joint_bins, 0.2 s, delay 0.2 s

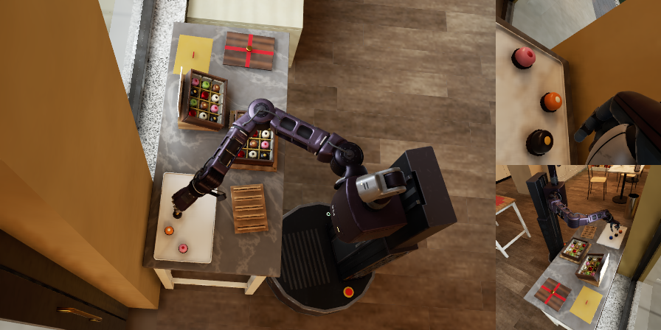R joints 85 47 -95 94 57 -49 20, 602 -177 904, 18 -23 -96, 83 56 2, 21, tips 12 16 104, 12 63 105, 5 36 62, -8 34 56, -18 33 49. Torso joints 626. Base. Camera 610 319 2683, -14 -32 -94, -98 20 8

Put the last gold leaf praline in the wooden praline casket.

121 126 129 123 123 132 129 67 128 128 128 128 128 128 128 128 128 128 128 128 128 128 128 128 128 128 128
